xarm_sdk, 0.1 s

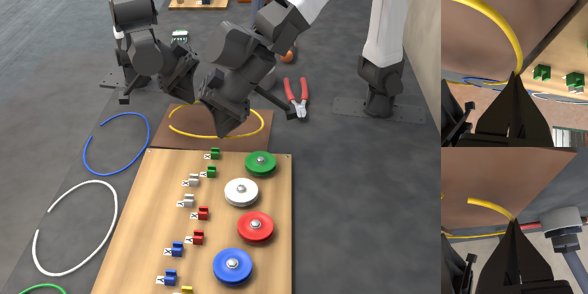R 179 -109 50, -36 59 -72, -87 -50 2, 2. L 269 -6 43, 13 -59 -80, 97 22 -1, 2. Camera 917 211 588, -72 -25 -65, -28 96 -5
right.set_servo_cartesian([179.4, -108.9, 50.3, 178.7, 43.9, -60.8])
right.set_gripper_position(20)
left.set_servo_cartesian([269.4, -6.0, 42.6, -179.3, 37.2, 103.4])
left.set_gripper_position(23)

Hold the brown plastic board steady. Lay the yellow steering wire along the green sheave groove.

right.set_servo_cartesian([196.2, -98.6, 69.1, 178.6, 48.8, -61.1])
right.set_gripper_position(0)
left.set_servo_cartesian([284.7, -1.4, 63.9, -179.7, 38.2, 102.5])
left.set_gripper_position(0)
